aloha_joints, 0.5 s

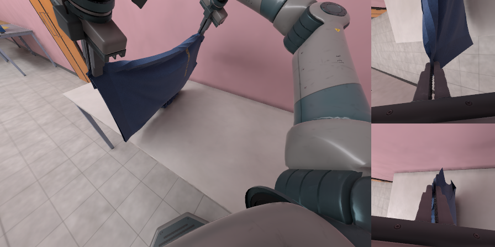R joints 117 45 -99 63 -93 65 -94, 863 -458 1202, 71 -2 -71, -65 -40 -64, 6. L joints 141 12 -102 109 102 -96 29, 541 51 1203, 55 33 -76, -65 -40 -65, 5. Torso joints 617. Base. Head -24 46. Camera 130 -35 1343, 63 -28 -72, -41 -91 0
[2.454, 0.209, -1.785, 1.907, 1.783, -1.680, 0.513, 0.04, 2.051, 0.783, -1.731, 1.093, -1.623, 1.139, -1.638, 0.05, 0.617, 0.000, 0.000, 0.000, -0.420, 0.798]

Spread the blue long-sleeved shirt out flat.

[2.448, 0.215, -1.790, 1.906, 1.777, -1.677, 0.507, 0.00, 2.046, 0.773, -1.732, 1.081, -1.625, 1.137, -1.638, 0.06, 0.617, -0.097, -0.060, -0.001, -0.420, 0.798]
